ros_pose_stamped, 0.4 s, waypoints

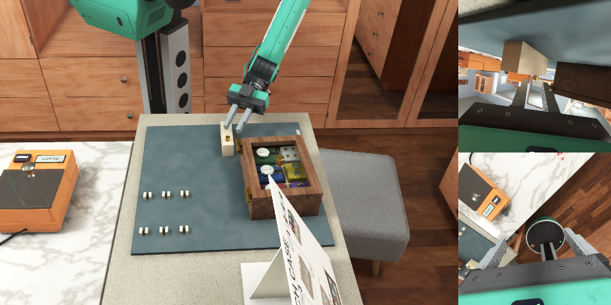R 575 59 347, 0 0 -100, 0 -100 0, 110. L 244 556 73, 93 10 -35, -11 99 -1, 26. Base. Camera 1043 1043 796, -64 -40 -66, -54 84 1
right_pose: {position: {x: 0.5746, y: 0.0595, z: 0.3473}, orientation: {x: 1.000, y: 0.000, z: -0.001, w: 0.001}}
right_gripper: {position: 0.1100}
left_pose: {position: {x: 0.2438, y: 0.5563, z: 0.0725}, orientation: {x: -0.046, y: 0.819, z: 0.028, w: 0.572}}
left_gripper: {position: 0.0261}
base: {forward: 0.0000, left: 0.0000, turn_left: 0.000}

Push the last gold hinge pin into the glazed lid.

right_pose: {position: {x: 0.5748, y: 0.0599, z: 0.3472}, orientation: {x: 1.000, y: 0.000, z: -0.001, w: 0.000}}
left_pose: {position: {x: 0.2695, y: 0.5609, z: 0.0641}, orientation: {x: -0.051, y: 0.817, z: 0.028, w: 0.573}}
base: {forward: 0.0000, left: 0.0002, turn_left: -0.001}
